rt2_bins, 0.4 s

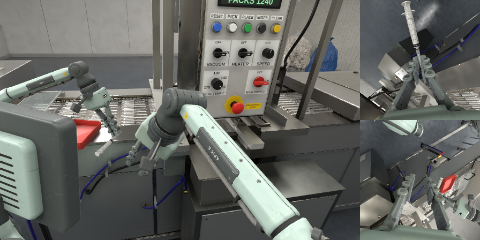R 364 -57 1096, 5 54 -84, -18 83 53, 28. L 502 190 1038, 17 -37 -91, -19 90 -40, 5. Camera 58 -368 1446, 75 47 -46, 55 -83 4

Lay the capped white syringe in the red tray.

0 127 128 128 128 128 128 194 137 200 121 150 141 144 255
